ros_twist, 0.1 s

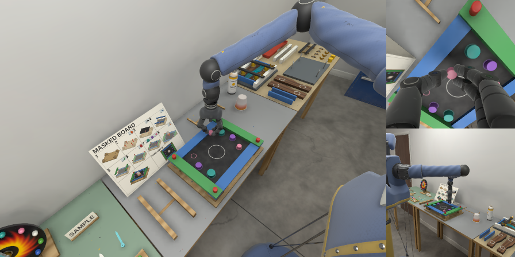R 696 -313 1023, 1 0 -100, -87 -49 -1, 12, tips 0 -19 176, 15 16 178, -15 16 178. Base. Camera 375 257 1773, 41 -53 -74, -83 -55 -7

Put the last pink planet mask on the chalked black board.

twist: {linear: {x: 0.037, y: 0.231, z: 0.000}, angular: {x: 0.01, y: 0.01, z: 0.19}}
gripper: {position: 0.000}
thumb: {thumb_x: 0.000, thumb_y: 0.000, thumb_z: 0.000}
index: {index_x: 0.000, index_y: 0.000, index_z: 0.000}
middle: {middle_x: 0.000, middle_y: 0.000, middle_z: 0.000}
cmd_vel: {linear: {x: 0.000, y: 0.000}, angular: {z: 0.00}}
